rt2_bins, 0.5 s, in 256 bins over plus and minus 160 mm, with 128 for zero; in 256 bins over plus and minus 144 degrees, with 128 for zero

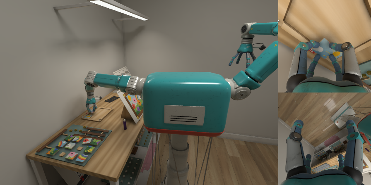R 280 -395 464, 0 0 -100, 0 100 0, 126, tips 0 -73 123, 72 0 123, 0 72 123, -72 0 123. L 312 760 49, 0 9 -100, -15 -98 -9, 37, tips 0 24 122, 26 0 122, 0 -27 123, -27 0 122. Base. Camera -792 84 654, 92 19 -35, 18 -98 -4

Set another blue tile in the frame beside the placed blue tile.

0 128 128 128 128 128 128 0 128 128 128 128 128 128 128 128 128 128 128 128 129 128 125 128 128 128 210 128 128 128 128 128 128 128 128 128 128 128 128 128 128 128
